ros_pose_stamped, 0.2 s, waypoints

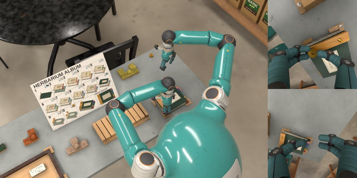R 454 -319 153, -1 -1 -100, 24 -97 0, 30, tips 0 -24 129, 12 23 130, -12 23 130. L 304 -155 47, -2 2 -100, 76 -65 -3, 16, tips 0 20 129, 12 -13 130, -12 -15 131. Base. Camera -264 577 1620, 42 -37 -83, -69 -72 -3
right_pose: {position: {x: 0.4541, y: -0.3188, z: 0.1529}, orientation: {x: 0.993, y: 0.122, z: -0.006, w: 0.003}}
right_gripper: {position: 0.0299}
right_thumb: {thumb_x: 0.0000, thumb_y: -0.0244, thumb_z: 0.1295}
right_index: {index_x: 0.0115, index_y: 0.0226, index_z: 0.1301}
right_middle: {middle_x: -0.0115, middle_y: 0.0226, middle_z: 0.1303}
left_pose: {position: {x: 0.3036, y: -0.1550, z: 0.0466}, orientation: {x: -0.909, y: -0.417, z: 0.005, w: 0.012}}
left_gripper: {position: 0.0164}
left_thumb: {thumb_x: 0.0000, thumb_y: 0.0198, thumb_z: 0.1291}
left_index: {index_x: 0.0115, index_y: -0.0126, index_z: 0.1303}
left_middle: {middle_x: -0.0115, middle_y: -0.0149, middle_z: 0.1308}
base: {forward: 0.0000, left: 0.0000, turn_left: 0.000}

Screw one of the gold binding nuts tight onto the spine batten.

right_pose: {position: {x: 0.4538, y: -0.3192, z: 0.1529}, orientation: {x: 0.993, y: 0.122, z: -0.004, w: 0.004}}
right_gripper: {position: 0.0301}
right_thumb: {thumb_x: 0.0000, thumb_y: -0.0235, thumb_z: 0.1293}
right_index: {index_x: 0.0115, index_y: 0.0220, index_z: 0.1300}
right_middle: {middle_x: -0.0115, middle_y: 0.0219, middle_z: 0.1302}
left_pose: {position: {x: 0.3015, y: -0.1577, z: 0.0466}, orientation: {x: -1.000, y: 0.015, z: -0.002, w: 0.005}}
left_gripper: {position: 0.0020}
left_thumb: {thumb_x: 0.0000, thumb_y: 0.0134, thumb_z: 0.1265}
left_index: {index_x: 0.0115, index_y: -0.0074, index_z: 0.1274}
left_middle: {middle_x: -0.0115, middle_y: -0.0079, middle_z: 0.1277}
base: {forward: 0.0002, left: -0.0005, turn_left: 0.001}
